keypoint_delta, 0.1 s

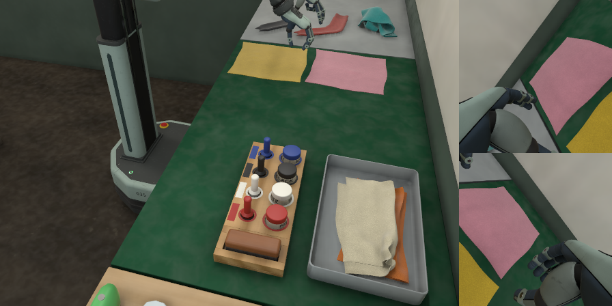R 213 551 1150, 1 100 -1, 96 -1 -28, 31, tips 12 18 105, 18 62 106, 3 61 106, -11 60 102. L 268 550 1337, 2 100 0, -96 2 27, 81, tips 12 10 103, 20 -89 104, 5 -89 106, -9 -34 56. Base. Camera 681, 0 66 75, 100 1 0

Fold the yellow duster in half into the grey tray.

R500500500463500511537499489t500476500i502522500m501522501r501476473 L500500500t500500500i500500500m500500500r500500500 B500500500
